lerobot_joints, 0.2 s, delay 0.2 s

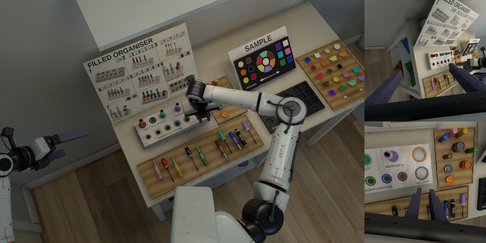R joints 106 61 -114 98 -89 87 -117, 451 -391 86, -6 -15 -99, -46 -87 16, 21. L joints 93 29 -75 62 116 -77 23, 607 65 262, 9 -67 -74, -21 -74 64, 128. Torso joints 332. Base. Camera 105 -12 1284, 30 -23 -92, -62 -78 -1
{"right_j1.pos": 106.1, "right_j2.pos": 60.9, "right_j3.pos": -114.1, "right_j4.pos": 97.7, "right_j5.pos": -88.7, "right_j6.pos": 87.0, "right_j7.pos": -116.9, "right_grip.pos": 16, "left_j1.pos": 92.5, "left_j2.pos": 29.2, "left_j3.pos": -74.6, "left_j4.pos": 62.4, "left_j5.pos": 115.8, "left_j6.pos": -77.5, "left_j7.pos": 23.5, "left_grip.pos": 100, "t1.pos": 332.2, "forward.pos": 0.0, "left.pos": 0.0, "turn_left.pos": 0.0}

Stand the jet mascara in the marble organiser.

{"right_j1.pos": 100.3, "right_j2.pos": 66.6, "right_j3.pos": -114.5, "right_j4.pos": 81.3, "right_j5.pos": -74.4, "right_j6.pos": 100.8, "right_j7.pos": -150.5, "right_grip.pos": 16, "left_j1.pos": 92.5, "left_j2.pos": 29.2, "left_j3.pos": -74.6, "left_j4.pos": 62.3, "left_j5.pos": 115.8, "left_j6.pos": -77.5, "left_j7.pos": 23.5, "left_grip.pos": 100, "t1.pos": 332.2, "forward.pos": 0.0, "left.pos": 0.0, "turn_left.pos": 0.0}
